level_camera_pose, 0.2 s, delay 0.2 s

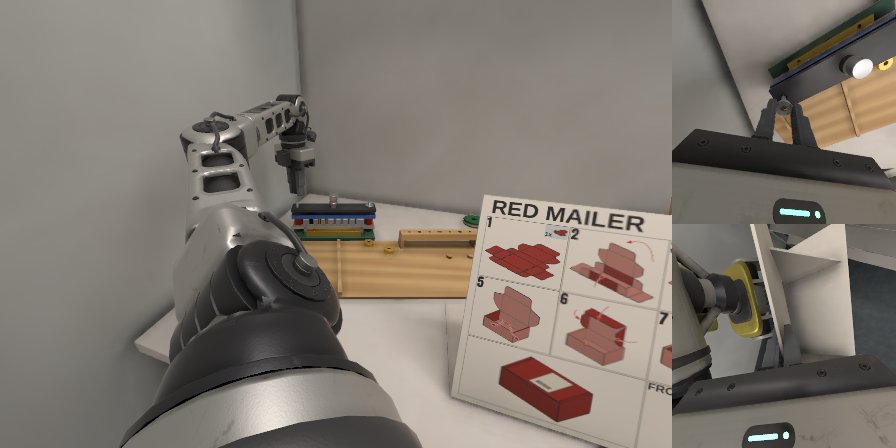R 225 231 -140, -54 81 20, 83 49 25, 3. L -110 256 664, 0 100 0, 74 0 -67, 21. Base. Head 74 29. Camera 405, 0 48 88, 100 0 0
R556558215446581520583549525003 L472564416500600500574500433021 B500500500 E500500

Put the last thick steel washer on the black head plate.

R556557215445581520583550525000 L472568416500600500575500433000
